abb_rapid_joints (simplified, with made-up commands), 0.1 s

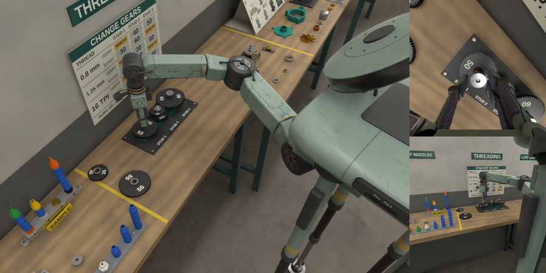R joints 17 99 -84 75 -83 98 0, 792 215 91, 1 0 -100, 86 -51 1, 39. Torso joints 618. Base. Camera -24 648 1015, 48 -44 -76, -68 -73 0
MoveAbsJ [16.9,99.4,-83.8,74.6,-82.9,98.3,-0.4], v10, fine, tool0;
g_MoveTo 39.3;
Set_torso [618.2];
Set_base [0.0,0.0,0.0];

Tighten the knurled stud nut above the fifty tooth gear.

MoveAbsJ [16.7,99.0,-83.2,74.2,-83.5,99.1,-28.0], v30, fine, tool0;
Set_base [-0.2,0.1,0.0];
